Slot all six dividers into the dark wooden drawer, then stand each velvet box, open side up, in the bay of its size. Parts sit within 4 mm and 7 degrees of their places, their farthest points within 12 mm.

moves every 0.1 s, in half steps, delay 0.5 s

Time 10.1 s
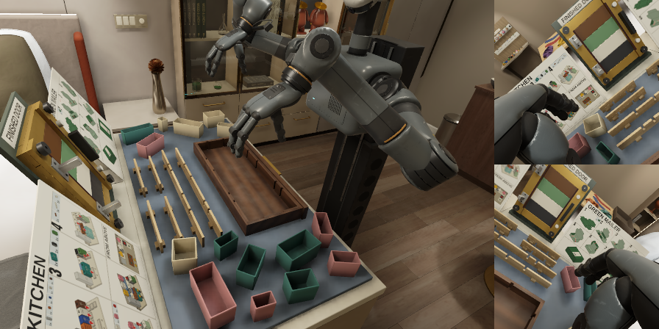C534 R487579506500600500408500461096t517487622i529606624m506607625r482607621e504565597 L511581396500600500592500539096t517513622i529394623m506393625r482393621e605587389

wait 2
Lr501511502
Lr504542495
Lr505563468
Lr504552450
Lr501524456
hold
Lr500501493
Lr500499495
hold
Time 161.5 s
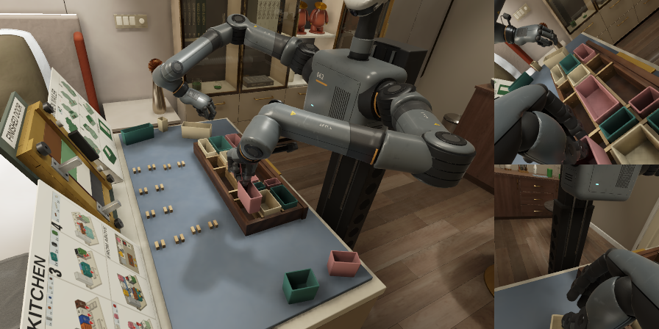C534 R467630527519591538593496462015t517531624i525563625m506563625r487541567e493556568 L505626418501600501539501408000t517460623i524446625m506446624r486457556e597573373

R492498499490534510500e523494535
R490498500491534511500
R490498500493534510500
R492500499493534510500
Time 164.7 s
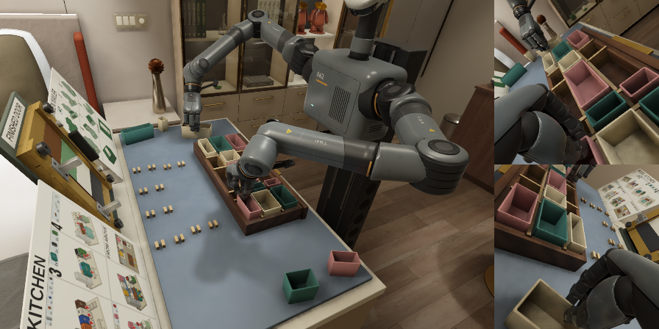C534 R457643523500600500503500400000t517538624i524555625m506554626r487541567e515554596 L505639418501600500542499409000t517460623i524446625m506446624r486457556e597577373

R503456500
R500444500r500500497
R500442500
R499450498
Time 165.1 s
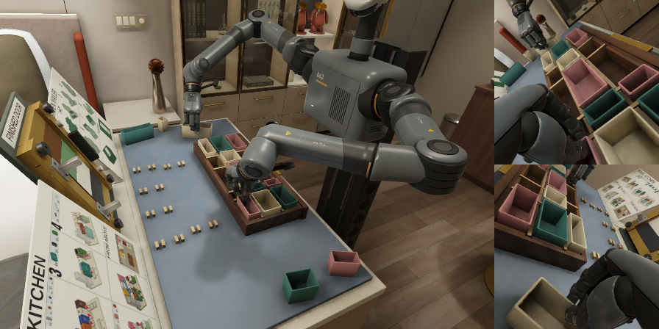C534 R457642523500600500503500400000t517540623i524555624m506553625r487541564e515554596 L505640418501600500542499409000t517461623i524446624m506446624r486457556e597578373

R499462498r500501497
R500480500
R500494500
Lt503485494i499509496m500505498
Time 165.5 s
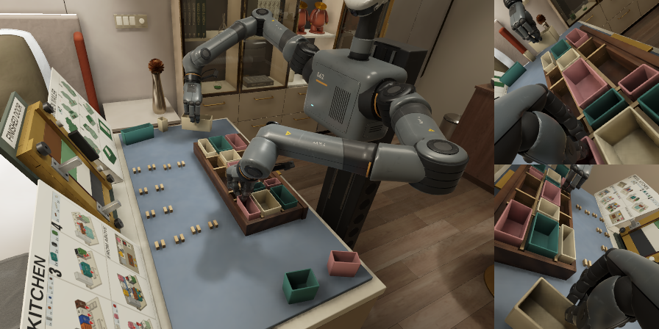C534 R457632523499600500503500400000t517540623i524555624m506553624r487541560e518552598 L505640418501600500542499409000t517461623i524446624m506446624r486457556e597577373

Rt502514495r500501499
hold
hold
R507500493500492500500 Lt501492497i500504498m500502499
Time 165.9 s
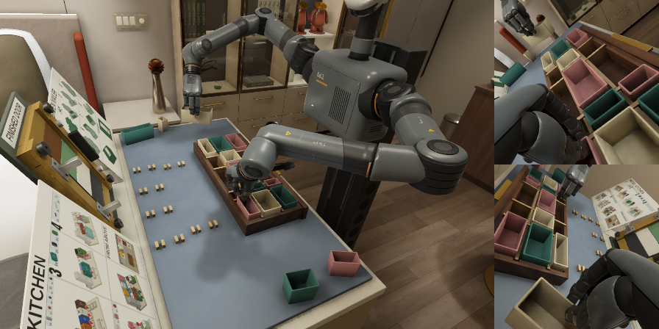C534 R458625523500600500503500400000t517540623i524555624m506553624r487542557e520552600 L505640418501600500542499409000t517461623i524446624m506446624r486457556e597578373

R516500484500484500500 L500500497t500499500i500500501m500500501
R525498473500476500500 L500498497t500501500i500499500m500499500
R534498466500470500500 L500492500t500501500i500498500m500498500
R541500461500466500500 L500474500t500501499i500498499m500497499
R543500460500462500500 L502456496t500499500i500501500m500500499
